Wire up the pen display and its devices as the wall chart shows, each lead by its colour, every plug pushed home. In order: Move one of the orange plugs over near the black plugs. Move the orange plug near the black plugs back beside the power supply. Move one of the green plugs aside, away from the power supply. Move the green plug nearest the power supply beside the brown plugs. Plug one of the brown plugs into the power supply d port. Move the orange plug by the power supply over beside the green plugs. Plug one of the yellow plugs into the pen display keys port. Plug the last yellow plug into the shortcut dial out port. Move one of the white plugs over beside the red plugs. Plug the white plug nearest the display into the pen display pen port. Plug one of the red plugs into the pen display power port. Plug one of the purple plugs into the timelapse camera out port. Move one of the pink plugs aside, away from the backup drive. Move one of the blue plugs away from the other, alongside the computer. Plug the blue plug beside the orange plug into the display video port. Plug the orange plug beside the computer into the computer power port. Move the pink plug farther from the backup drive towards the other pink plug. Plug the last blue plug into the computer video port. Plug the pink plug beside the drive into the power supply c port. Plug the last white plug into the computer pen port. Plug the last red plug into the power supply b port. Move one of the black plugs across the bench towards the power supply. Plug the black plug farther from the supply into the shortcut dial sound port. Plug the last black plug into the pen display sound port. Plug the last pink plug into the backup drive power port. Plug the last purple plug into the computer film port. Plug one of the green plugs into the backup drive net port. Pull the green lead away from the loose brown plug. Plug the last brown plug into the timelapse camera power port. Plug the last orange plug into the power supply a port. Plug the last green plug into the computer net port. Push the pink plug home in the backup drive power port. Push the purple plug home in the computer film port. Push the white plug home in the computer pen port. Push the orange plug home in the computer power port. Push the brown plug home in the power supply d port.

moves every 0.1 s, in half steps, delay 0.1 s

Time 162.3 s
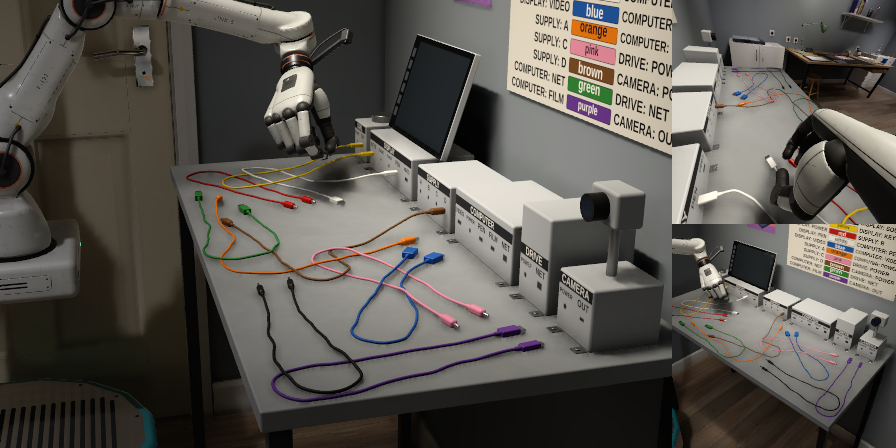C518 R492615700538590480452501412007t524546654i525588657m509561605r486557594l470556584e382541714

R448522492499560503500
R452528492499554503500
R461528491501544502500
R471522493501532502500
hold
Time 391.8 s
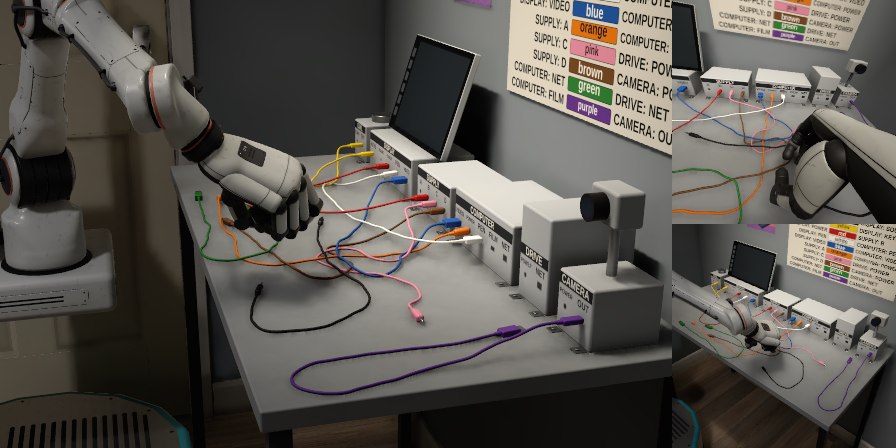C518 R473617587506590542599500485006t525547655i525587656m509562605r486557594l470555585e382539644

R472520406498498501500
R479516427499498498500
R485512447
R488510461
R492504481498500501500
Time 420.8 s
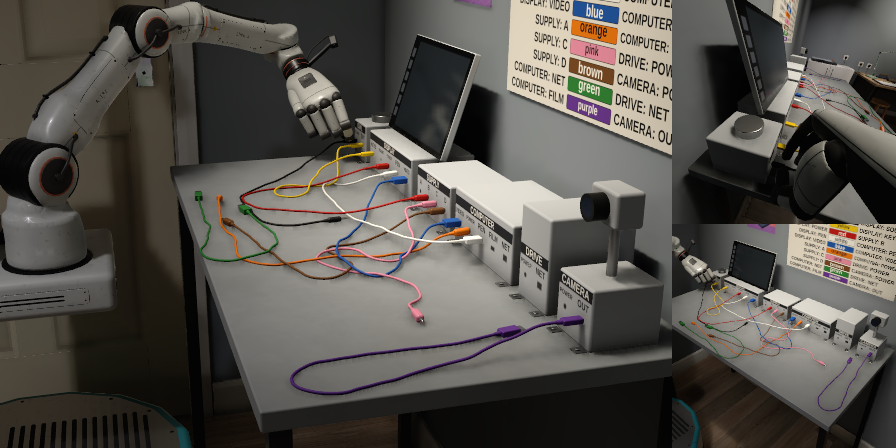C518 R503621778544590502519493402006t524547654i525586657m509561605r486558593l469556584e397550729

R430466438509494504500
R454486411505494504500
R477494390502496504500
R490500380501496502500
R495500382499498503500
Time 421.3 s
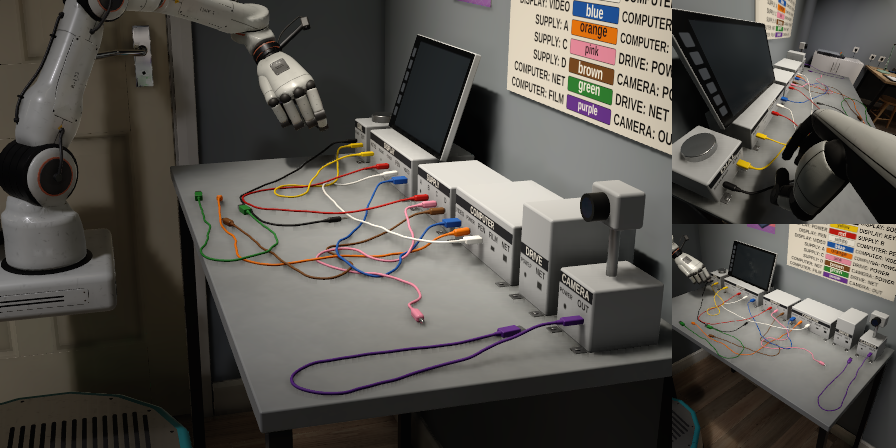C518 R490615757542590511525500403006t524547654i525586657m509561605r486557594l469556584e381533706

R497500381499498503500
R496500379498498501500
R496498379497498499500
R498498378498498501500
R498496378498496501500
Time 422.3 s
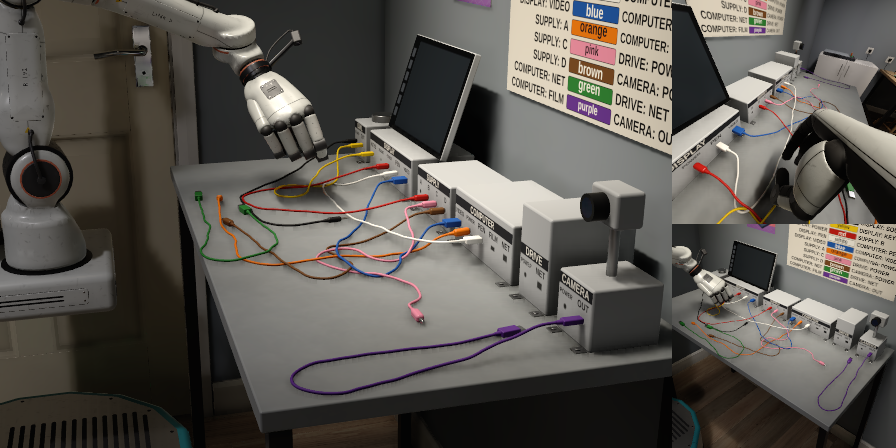C518 R489616693540591515533501405006t524547654i525586657m509561605r486557594l469556584e355527682

R498514378496498500500
R499516385497498499500
R497514397497498499500
R497510415
R500508436497500499500
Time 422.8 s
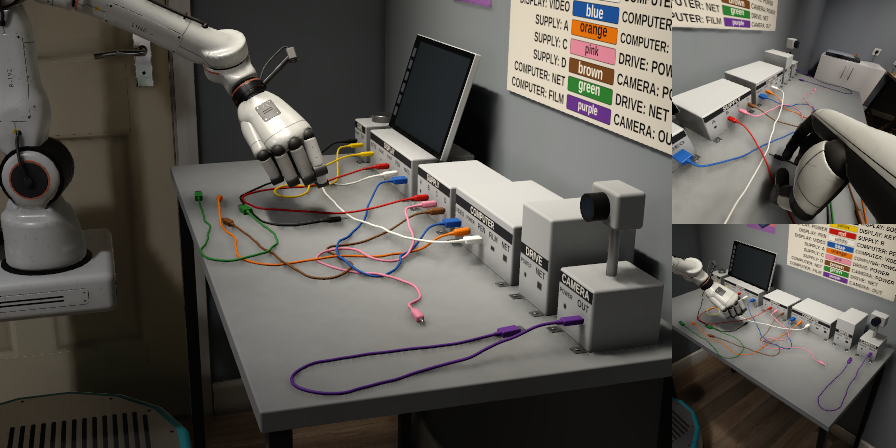C518 R489620663539591517536501407006t524547654i525586657m509561605r486557594l469556584e352527683

R500506454
R499502473
hold
R502498499
hold
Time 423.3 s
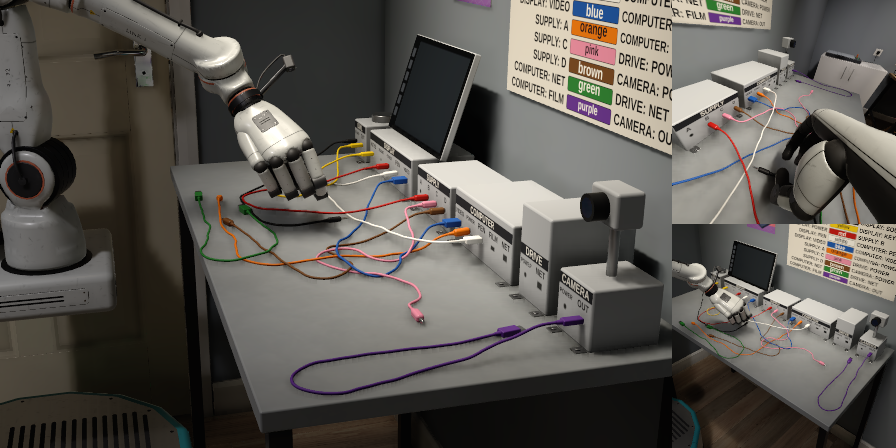C518 R489622655539591516537501407006t524547654i525586657m509561605r486557594l469556584e352527683

hold
hold
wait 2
R501500502
hold
R500498500
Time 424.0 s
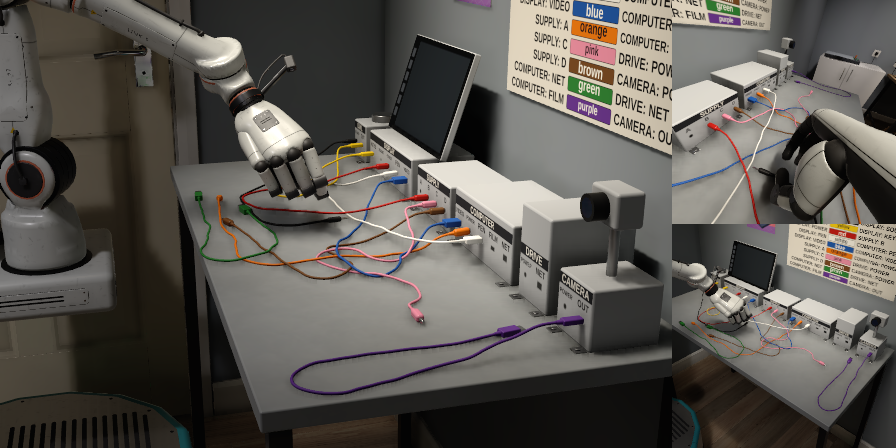C518 R489622655539591515536500407006t524547654i525586657m509561605r486557594l469556584e353527683

hold
R509510504500502500500
R526532511503504501500
R534546513503504501500
R526542511503504501500
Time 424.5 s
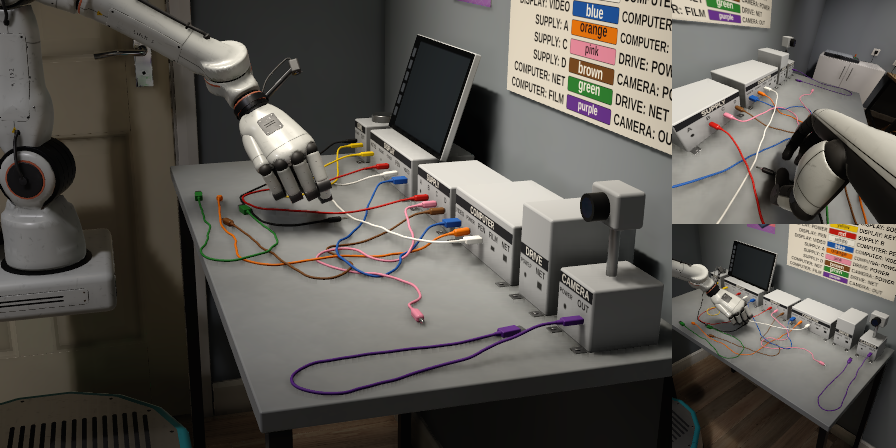C518 R493626657539591516535501406006t524547654i525586657m509561605r486557594l469556584e360527682

R514532506
R505526502
R500522500
R500514500
R498508501
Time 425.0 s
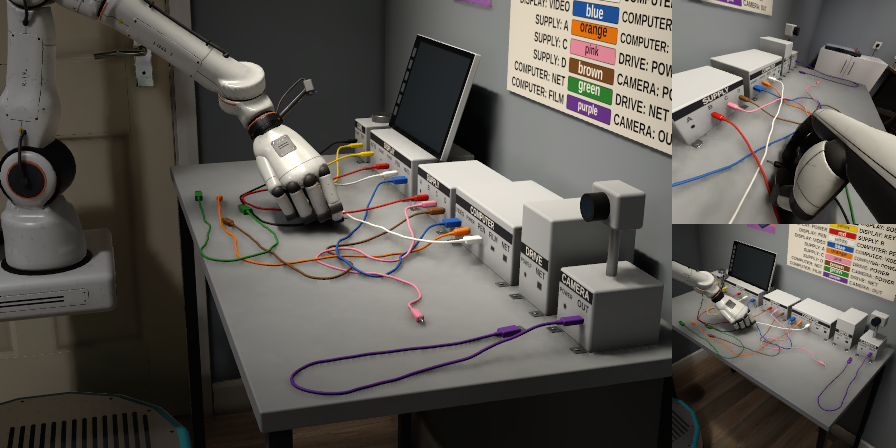C518 R496634658539591516533502406006t524547654i525586657m509561605r486557594l469556584e366527682

R498504501
hold
hold
Rt500505501i500495500
hold
Ri500495500
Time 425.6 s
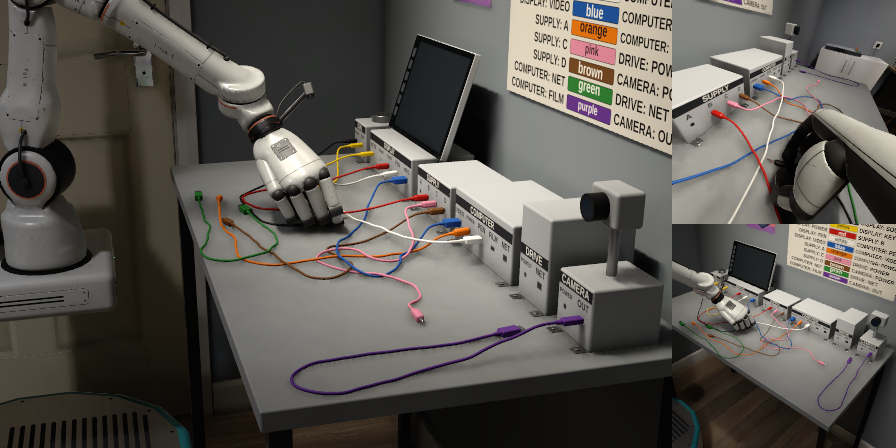C518 R496635658539591516533502406002t524549655i525584657m509561605r486557594l469556584e366527682

Rt500503500i501495500
Rt500503500i501495500
Rt500501498i500497498
R499502498t501509495i501491494m500500497r500500497l501500497
Rt502517491i503484490m500500495r500500496l501501496
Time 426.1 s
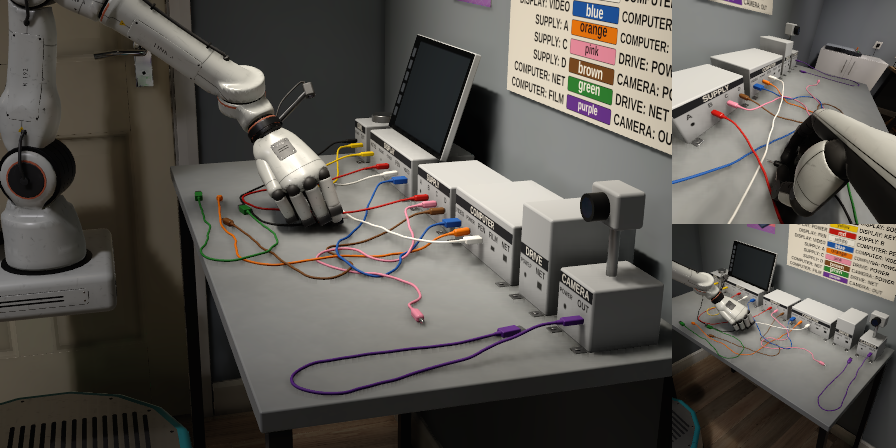C518 R496635658539591516533502406000t524552654i526579656m509561605r486557593l469556584e367527682

Rt502514493i503487492r500500496
Rt501511496i502490495m500500495r500500496l501501496
Rt501508497i501492496m500500496r500500496
Ri501492496m500500496r500501496l501501497
Rm500500496r500501496l500501497
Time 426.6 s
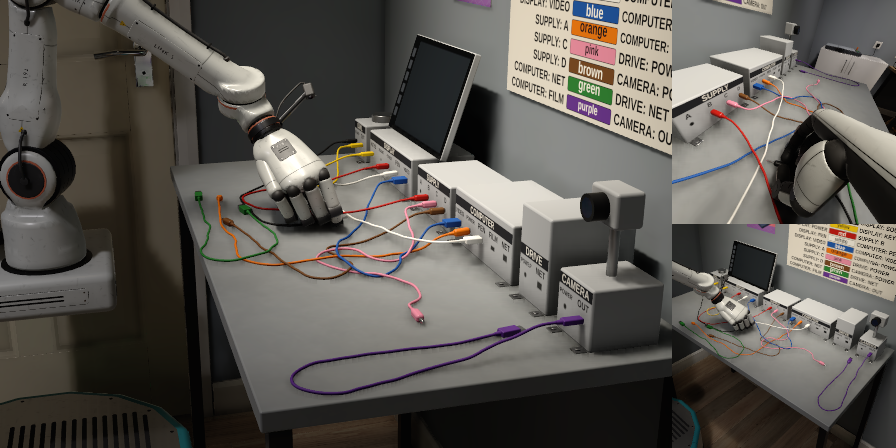C518 R496635658539591516533502406000t524553654i526579656m509562597r486557587l470557578e366527682

R504488516m500500496r500501496l500501497
R512470548m500500496r499501496l500501497
R524468566t502509496i502490495m500501496r499501497l500501497
R534488563500500500500r499501497
R536510546t502511495i502488494m500502498r500502498
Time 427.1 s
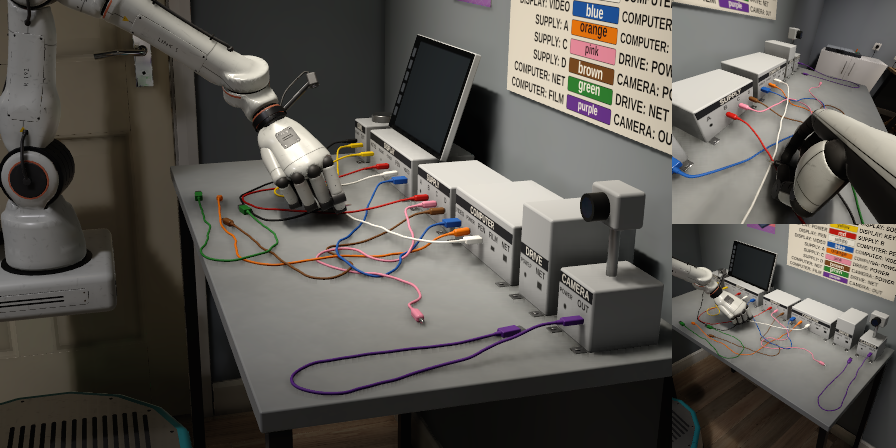C518 R499631668539591515533502406000t525553654i526579656m509562591r486559581l469559573e369527683

R530518527502500499500t502513494i503487493l500500499
R519520510t502516492i503485491r500502499
R511516503t502518491i503482490
R503512501t501514493i501485492m500500499
Rt501510496i501489495m500501498r499502498l500501499
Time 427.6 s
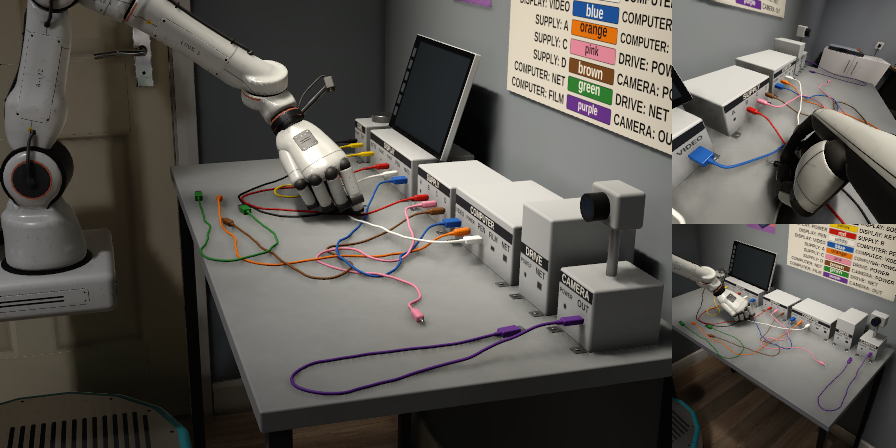C518 R506635673539591516533502405000t524553654i527579657m509564589r486561579l469559572e376529684

Rt502511495i502488494m500501499r499501499
Rt503513494i503486492
Rt503516493i503484491m500500501l501499501
R496488505500496500500t503519491i504481489m500499501r500500501
R494460514500486500500t504521489i505479487
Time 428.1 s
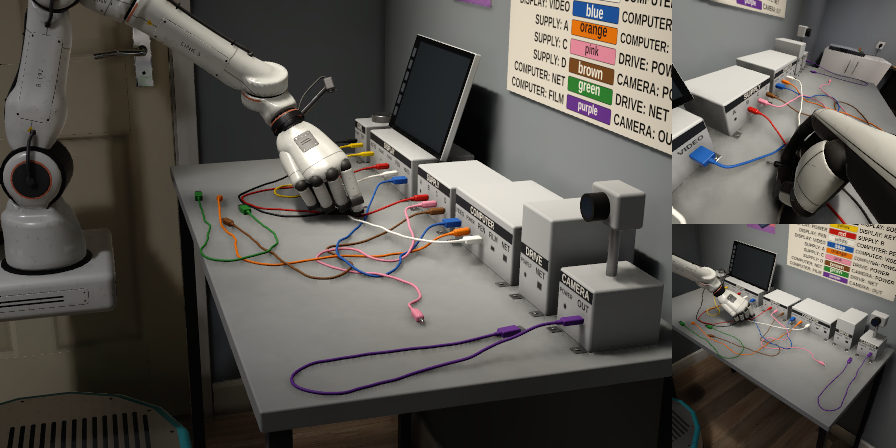C518 R506635673539591516533502406000t524553654i526579657m509565588r485561579l468560572e375528684

R491444525500476500500t503519490i504480488
R489452531500470500500t503516492i503483490r500500499
R489468535501466502500t504518491i504482489
R490472537501464502500t503520490i500481488
R490470540502466499500t504521489i496482488
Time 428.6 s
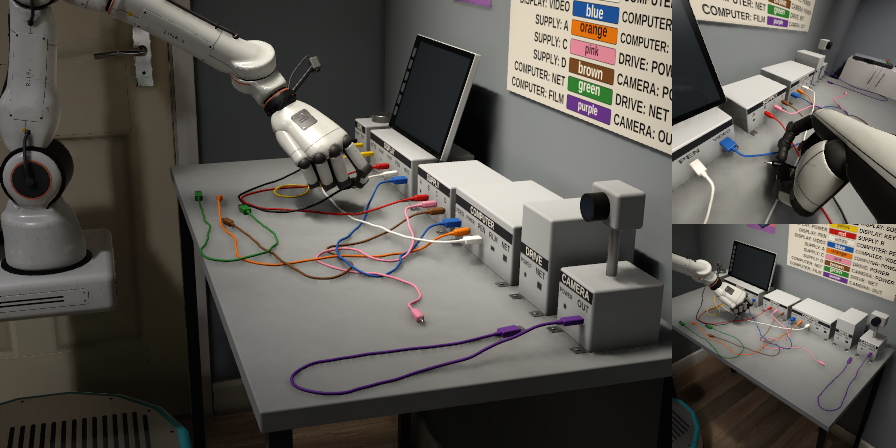C518 R503624682534591525556502417000t523554654i530577657m509564589r486561579l469559572e364527683

R486468546502466499500i503479486
R484470559503466501500t506521488
R482470576503470501500
R482474589502478499500
R480480597
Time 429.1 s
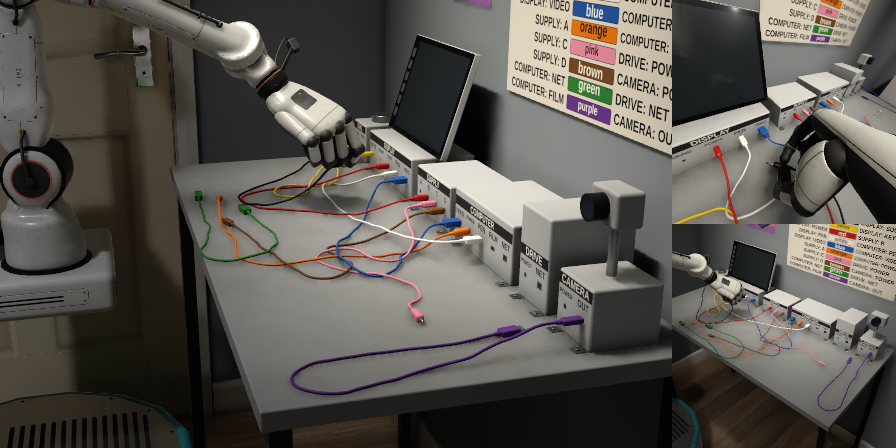C518 R499616699526591534577502436000t523554655i527578658m509564589r486561579l469559572e357527682

R481490592501504502500
R487500577501518502500
R492508561503528501500
R495512550502534499500
R497512540502534499500
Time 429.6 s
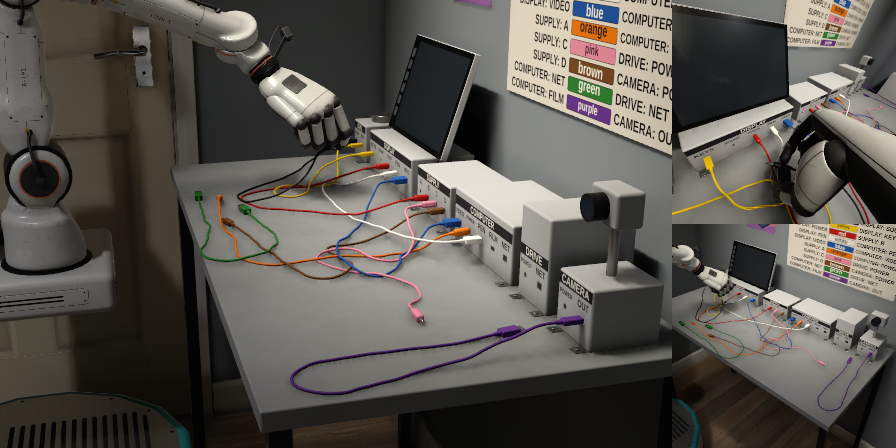C518 R495616719530591530568502427000t523554655i527578658m509564589r486561579l469559572e361527684

R498512538500534500500
R498512530500534500500
R500514525500534500500
R501514518500534500500
R500512513500534500500
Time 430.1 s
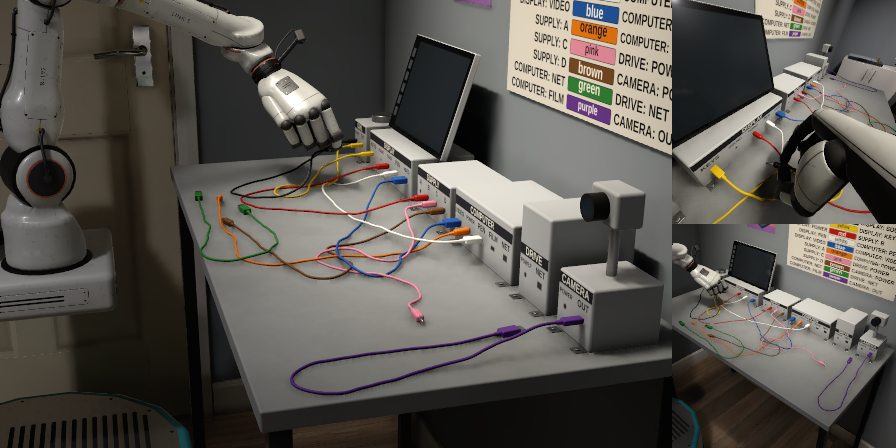C518 R495619727539590518540501409000t523554655i527578658m509564589r486561579l469559572e372529692

R500512509500534500500
R501514506497534499500
R501512506497526499500
R501504502500514500500
hold
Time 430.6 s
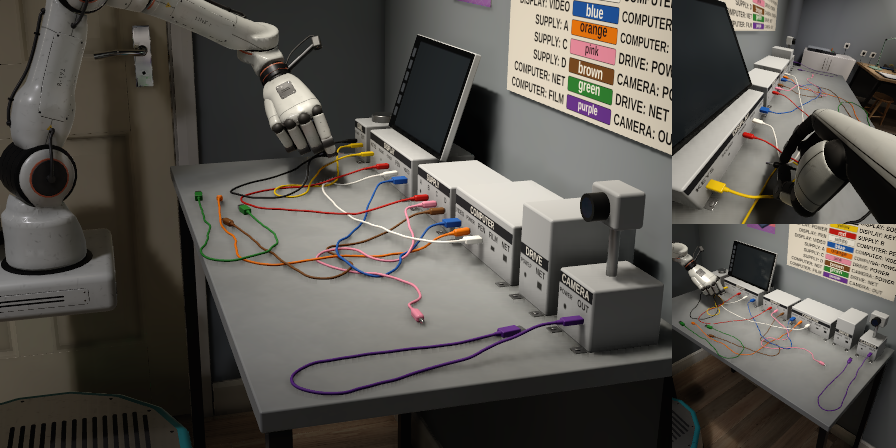C518 R496622729543590506513500401000t523554655i527578658m509564589r486561579l469559572e381532700

Rt504519490i503481487
R499498498500498500500t503515493i502484490m500501499r500501499l500501499
R520504503t503510495i502488493m500501498r500501498
R556512511500502500500t503509495i502489493m500500499r500501499
R571516514
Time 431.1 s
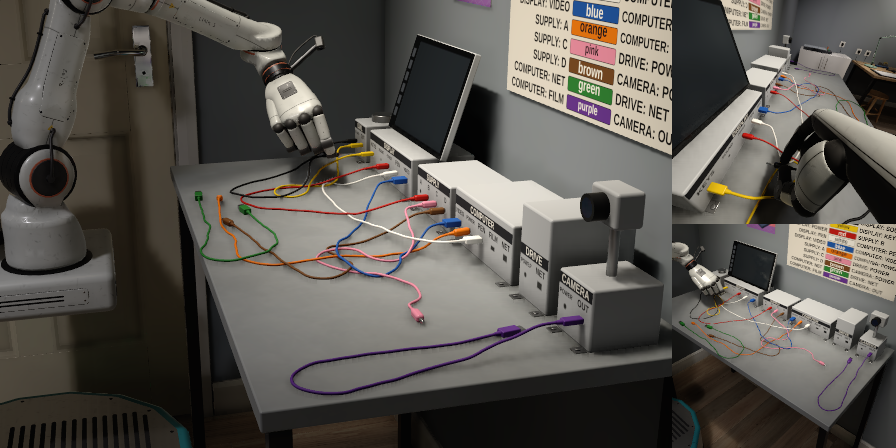C518 R499623730543590506513500401000t522553655i527578658m509565587r486562578l468560571e386534703

R560514511t503510495m500500501r500500501l501499501
R542508507t504513494i503487492
R529504503501502497500t504515493i503485490m500500501
R517500502t504517492i503483489
Rt504519490i504481487
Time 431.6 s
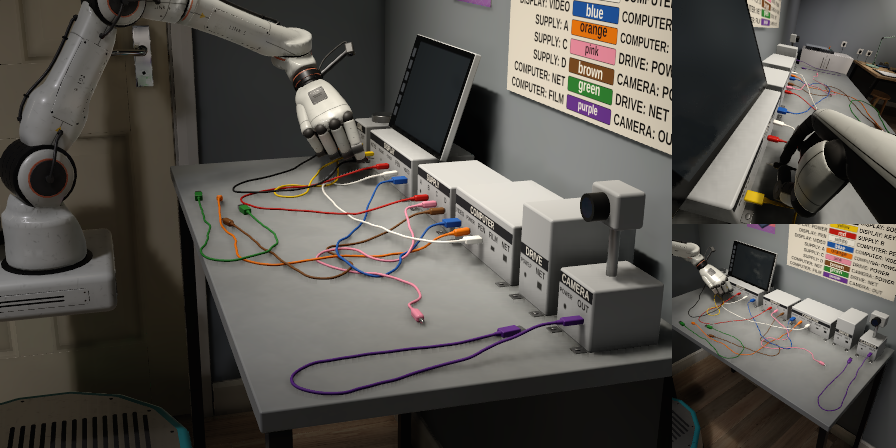C518 R512626733542590504511500401000t522553654i526578657m509564588r486562579l468559572e396539708

Rt504519491i504482488
Rt503514493i502486491m500500499r499500499l500501499
Rt503509496i502490494
Rl501500500
hold
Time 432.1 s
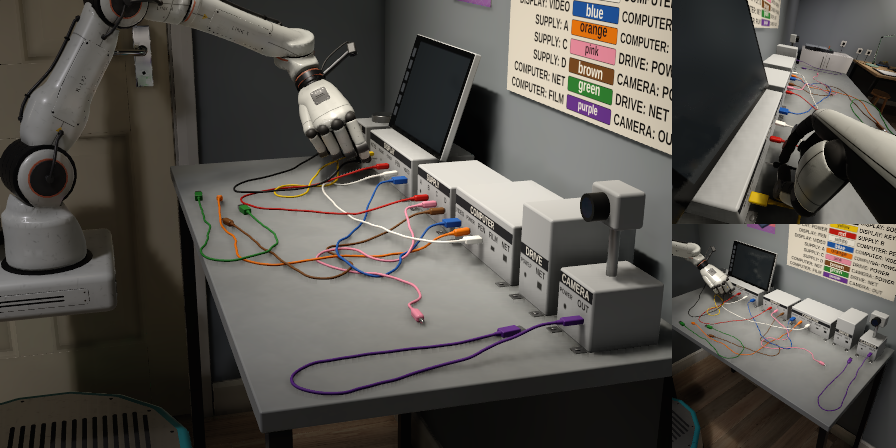C518 R513626733543590505511500401000t522553654i528578657m510564588r485561578l468560571e395539708

R498498496m500500501r500500501
hold
hold
hold
R462502518500496500500
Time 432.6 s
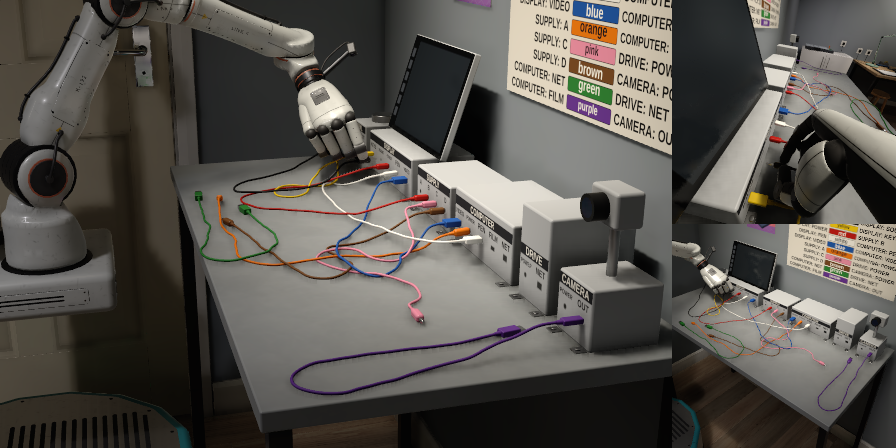C518 R513626733543590505511500401000t522553654i527578657m509564589r485561579l469560572e395539707

R428506539503494501500
R412506547503494501500t504513494i501488493
R414508546501494502500t504515493i502486491
R417510545501494502500t505517492i503484490
R423510542502494504500t505519490i504482488
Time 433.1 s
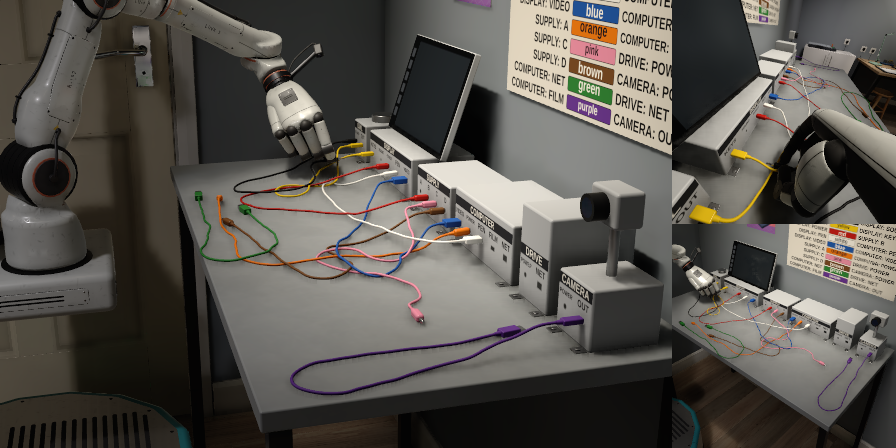C518 R491629744543590508517501401000t522553655i527578657m509564589r485561579l469560572e384534706

R456514533502494504500t505521489i504480487
R490520524t506522488i505479486
R512524514
R514520506t506518491i504482489r500500499
R510516501t505514494i503486492m500500499r500501499
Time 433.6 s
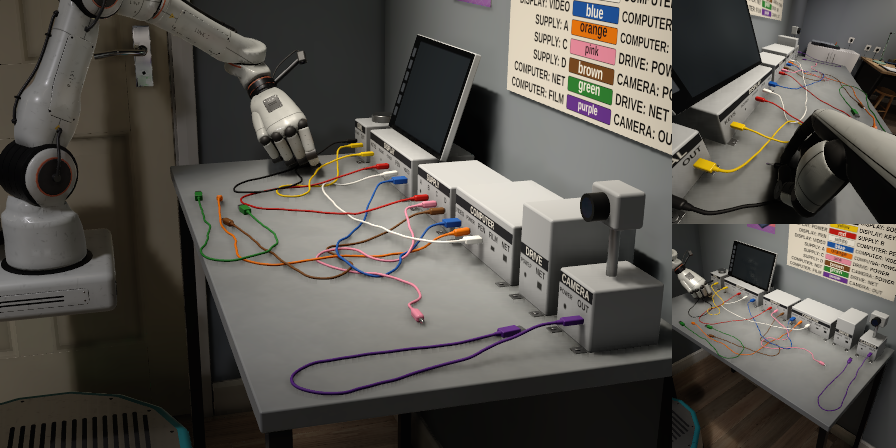C518 R488634751541591509519502402000t521553655i526578658m510564589r486561579l469560572e384535709

R504512500t505513494i503487492
R502510499t504512494i502488493
Rt504514493i502486492m500500501
Rt504516493i503484491
Rt505519492i504482490
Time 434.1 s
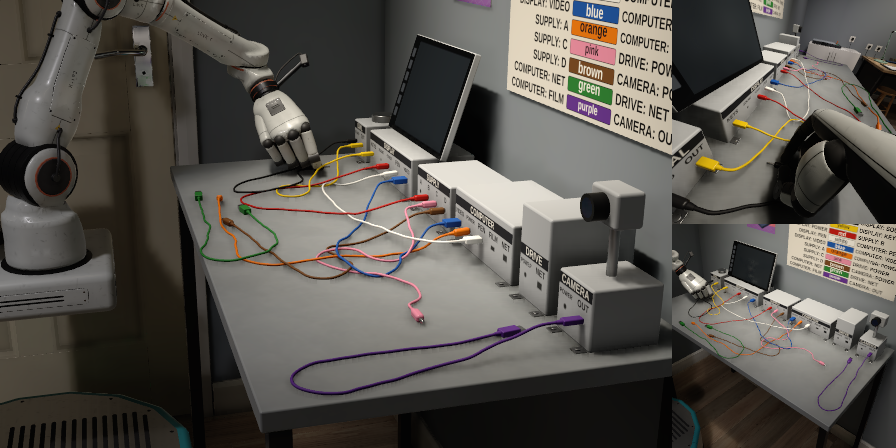C518 R488635751541591510519502402000t523553654i527578657m510564589r486562579l469560572e385535710

R505504493t505521489i503480487
R530492470500504500500t505522489i502479487
R552478445497508499500t506522488
R566464433497508499500t505521489i504480487
R562460435499508498500t505517492i504483490
